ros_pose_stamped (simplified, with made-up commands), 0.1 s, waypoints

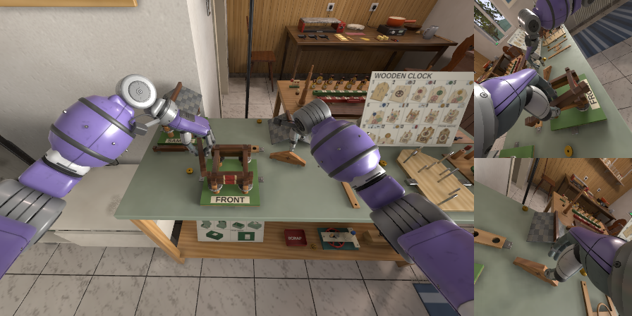R 629 -208 96, 0 0 -100, 95 -32 0, 28, tips 15 26 124, 23 68 125, 6 68 125, -10 40 66. L 517 107 173, 1 -2 -100, -22 98 -2, 11, tips 15 -33 124, 24 -59 125, 7 -59 125, -10 -43 56. Base. Head 0 48. Camera 149 0 552, 67 0 -74, 0 -100 0
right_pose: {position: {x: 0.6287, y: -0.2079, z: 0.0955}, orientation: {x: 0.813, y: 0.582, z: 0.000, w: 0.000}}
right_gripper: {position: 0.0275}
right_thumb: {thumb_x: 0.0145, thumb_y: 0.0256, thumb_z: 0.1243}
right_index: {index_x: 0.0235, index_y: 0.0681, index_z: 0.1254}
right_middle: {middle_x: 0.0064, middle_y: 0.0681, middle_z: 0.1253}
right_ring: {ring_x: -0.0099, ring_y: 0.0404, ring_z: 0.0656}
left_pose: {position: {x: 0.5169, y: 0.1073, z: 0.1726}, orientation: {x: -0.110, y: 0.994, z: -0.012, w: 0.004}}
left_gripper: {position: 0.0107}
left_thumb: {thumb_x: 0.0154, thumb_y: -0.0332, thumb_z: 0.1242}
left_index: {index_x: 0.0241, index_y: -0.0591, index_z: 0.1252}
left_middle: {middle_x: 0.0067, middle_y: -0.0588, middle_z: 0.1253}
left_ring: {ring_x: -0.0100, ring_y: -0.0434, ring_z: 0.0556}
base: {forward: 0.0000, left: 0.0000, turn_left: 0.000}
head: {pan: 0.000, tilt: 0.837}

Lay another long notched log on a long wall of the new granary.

right_pose: {position: {x: 0.6287, y: -0.2073, z: 0.0957}, orientation: {x: 0.813, y: 0.582, z: 0.001, w: 0.001}}
right_thumb: {thumb_x: 0.0147, thumb_y: 0.0256, thumb_z: 0.1243}
right_ring: {ring_x: -0.0099, ring_y: 0.0407, ring_z: 0.0652}
left_pose: {position: {x: 0.5239, y: 0.0936, z: 0.1712}, orientation: {x: -0.064, y: 0.998, z: -0.011, w: 0.006}}
left_gripper: {position: 0.0000}
left_thumb: {thumb_x: 0.0165, thumb_y: -0.0516, thumb_z: 0.1180}
left_index: {index_x: 0.0217, index_y: -0.0511, index_z: 0.1225}
left_middle: {middle_x: 0.0058, middle_y: -0.0480, middle_z: 0.1204}
left_ring: {ring_x: -0.0099, ring_y: -0.0425, ring_z: 0.0556}
base: {forward: -0.0003, left: 0.0005, turn_left: 0.000}
head: {pan: -0.016, tilt: 0.826}
